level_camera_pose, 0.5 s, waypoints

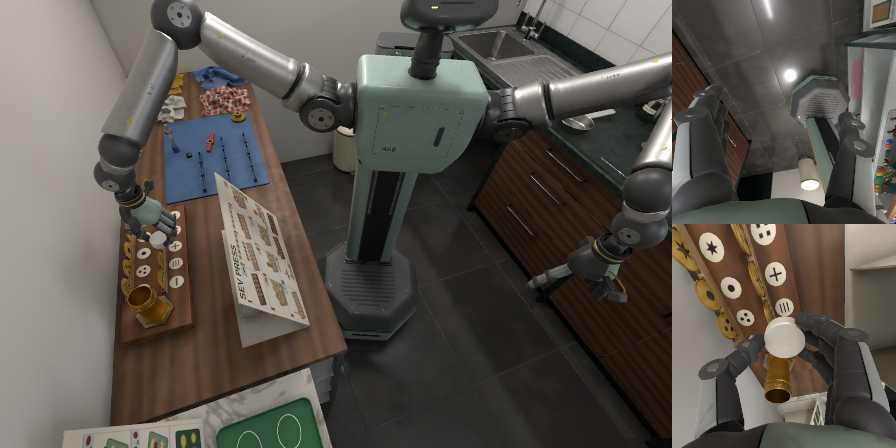R -459 750 523, 1 100 1, 99 -1 13, 43, tips 0 -30 145, 23 21 146, 0 30 147, -23 23 146. L 579 691 364, 0 100 0, -100 0 4, 126, tips 0 76 145, 23 -74 147, 0 -74 147, -23 -74 147. Base. Camera 1706, 3 79 61, 100 -4 0
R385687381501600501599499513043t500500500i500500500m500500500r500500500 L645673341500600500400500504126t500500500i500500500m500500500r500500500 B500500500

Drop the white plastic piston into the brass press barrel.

R384685348500600500583500555028t500509498m500489498r500497499
